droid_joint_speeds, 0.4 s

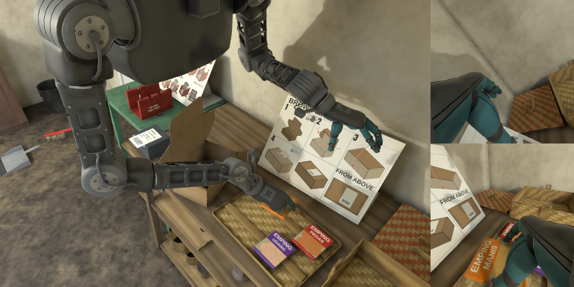R joints -3 10 -60 88 -28 -36 86, 312 126 79, 0 51 -86, 100 4 2, 55, tips 15 -2 125, 15 93 126, 7 44 63, -10 42 57. L joints -21 30 -17 135 -25 -64 53, 432 252 302, 36 10 -93, -90 -24 -37, 96, tips 15 12 123, 21 -106 124, 4 -106 125, -13 -107 122. Torso joints 754. Base. Camera 562 -467 832, -52 57 -64, 74 67 0

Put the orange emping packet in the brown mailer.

[0.48, 0.53, -0.69, 0.45, 0.92, 0.14, -0.77, 0.59, 0.000, 0.000, 0.000, 0.000, 0.000, 0.000, 0.000, 0.000, 0.000, 0.000, 0.000, 0.000, 0.00, 0.00, 0.00, 0.00, 0.00, 0.00, 0.00, 0.00, 0.000, 0.000, 0.000, 0.000, 0.000, 0.000, 0.000, 0.000, 0.000, 0.000, 0.000, 0.000, 0.001, 0.000, 0.000, 0.000]
